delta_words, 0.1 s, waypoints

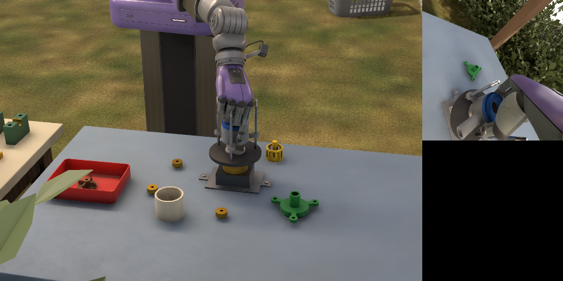R 41 627 1228, -17 99 -2, 27 3 -96, 29, tips 13 10 123, 16 78 123, 7 32 70, -8 28 64, -17 31 57. Base. Camera 1561, -1 47 88, 100 2 0

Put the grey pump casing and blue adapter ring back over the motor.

R right 1 down 16 away 1 ccw 1 close 15t501524495i502476496m500500500r500500500l501500501 B500500500
